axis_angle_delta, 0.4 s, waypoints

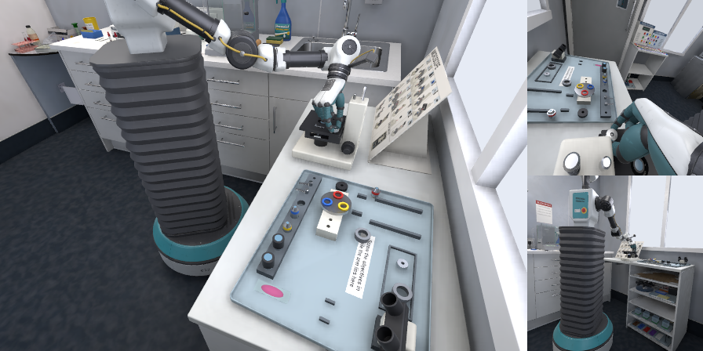R 526 -403 957, 17 -30 -94, -87 -49 0, 8, tips 14 30 124, 15 61 125, 7 45 63, -10 43 56, -22 42 51. Base. Camera 207 -1083 1382, 11 76 -65, 99 -16 -3

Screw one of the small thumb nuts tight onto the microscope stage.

position: -0.1 -0.2 -0.1; rotation: 0.00 0.02 1.00 14.7; gripper: 1.2; thumb: 0.0 -0.4 0.0; index: 0.0 0.4 0.0; middle: 0.0 0.0 0.0; ring: 0.0 -0.1 0.0; little: 0.1 -0.1 0.0
base: 0.0 0.0 0.0
